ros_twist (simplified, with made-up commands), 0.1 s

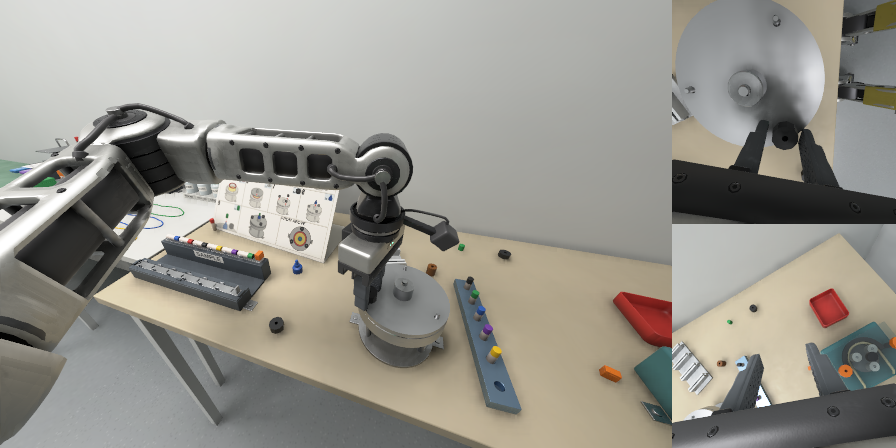R 461 -312 315, 56 -12 -82, -29 -96 -5, 50. L 382 59 120, 0 0 -100, -96 29 0, 36. Base. Head 19 32. Camera 125 29 405, 81 27 -52, 32 -95 0

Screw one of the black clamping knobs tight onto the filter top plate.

right_twist: {linear: {x: 0.000, y: 0.000, z: 0.000}, angular: {x: 0.00, y: 0.00, z: 0.00}}
right_gripper: {position: 0.050}
left_twist: {linear: {x: 0.000, y: 0.000, z: 0.000}, angular: {x: 0.00, y: 0.00, z: 0.08}}
left_gripper: {position: 0.000}
cmd_vel: {linear: {x: 0.000, y: 0.000}, angular: {z: 0.00}}
head: {pan: 0.00, tilt: 0.00}
